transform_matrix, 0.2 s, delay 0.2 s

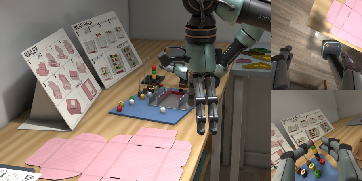R 329 -544 105, 52 -85 -2, -82 -49 -30, 24, tips 0 -21 145, 12 20 146, -12 20 147. L 396 363 261, 0 0 -100, 0 -100 0, 126, tips 0 75 145, 12 -74 147, -12 -74 147. Base. Camera 586 1206 599, -7 -95 -32, -100 8 -2
right matrix: -0.252 -0.815 0.522 0.329 -0.171 -0.493 -0.853 -0.544 0.953 -0.304 -0.015 0.105; gripper: 0.024; thumb: 0.000 -0.021 0.145; index: 0.012 0.020 0.146; middle: -0.012 0.020 0.147
left matrix: 1.000 0.000 -0.002 0.396 0.000 -1.000 -0.002 0.363 -0.002 0.002 -1.000 0.261; gripper: 0.126; thumb: 0.000 0.075 0.145; index: 0.012 -0.074 0.147; middle: -0.012 -0.074 0.147
base: 0.000 0.000 0.000

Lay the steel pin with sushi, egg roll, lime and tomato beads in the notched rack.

right matrix: 0.098 -0.548 0.831 0.334 -0.097 -0.836 -0.540 -0.549 0.990 -0.028 -0.135 0.078; thumb: 0.000 -0.022 0.145
left matrix: 1.000 0.000 -0.002 0.396 0.000 -1.000 -0.001 0.363 -0.002 0.001 -1.000 0.261
